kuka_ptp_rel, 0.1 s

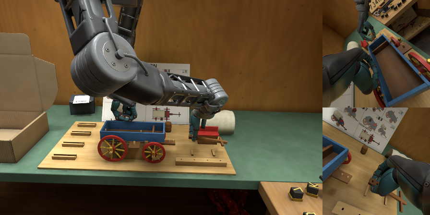R joints 23 28 -66 88 68 -55 -58, 328 -18 901, -8 -2 -100, -16 99 -1, 13, tips 15 32 124, 24 60 126, 7 60 125, -10 42 56. L joints -19 12 -82 101 -54 -94 94, 71 -38 932, -2 7 -100, -98 -21 0, 0, tips 16 -40 106, 20 -50 107, 7 -45 62, -10 -43 56. Torso joints 611. Base. Camera 372 -778 1308, -20 91 -37, 97 23 3

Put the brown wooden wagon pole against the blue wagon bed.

R: PTP_REL {A1 -1.89, A2 2.98, A3 -0.32, A4 5.13, A5 -2.69, A6 1.14, A7 1.97}
R: GRIP(0.3)
L: GRIP(0.5)
L: SET_thumb({thumb_x 0.0, thumb_y 0.3, thumb_z -0.9})
